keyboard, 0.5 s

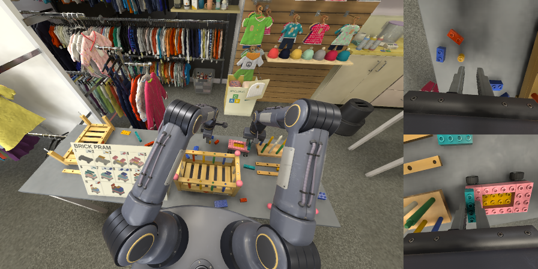R 286 692 480, -1 100 0, -98 -1 22, 15. L 40 698 521, 0 100 0, -21 0 -98, 22. Base. Camera 769, 0 78 63, 100 0 0

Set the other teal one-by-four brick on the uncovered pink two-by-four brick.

R> d2 r12 s2 q1 z10
